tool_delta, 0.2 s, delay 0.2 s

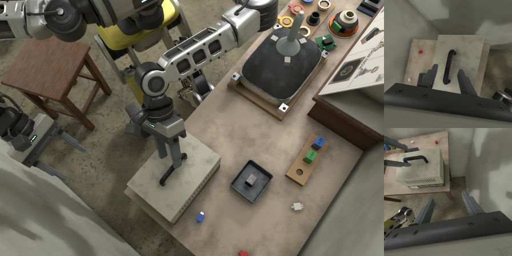R -325 678 187, 55 77 -33, -50 0 -86, 66. L -91 703 201, 10 81 -58, -68 48 55, 48. Base. Camera 1620, -5 93 37, 100 5 0

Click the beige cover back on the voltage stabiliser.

R500500500 L487518416499499500542 B500500500
